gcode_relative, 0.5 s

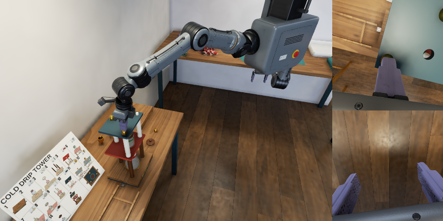R 329 -379 791, 0 0 -100, 58 82 0, 94. L -45 918 1114, 9 11 -99, 77 -64 0, 0. Base. Camera -756 1069 1763, 70 -35 -62, -46 -89 -1

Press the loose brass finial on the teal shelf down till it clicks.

T2 G91 G1 X0.4 Y0.3 Z-11.8 A0.0 B0.0 C0.0 S0.4
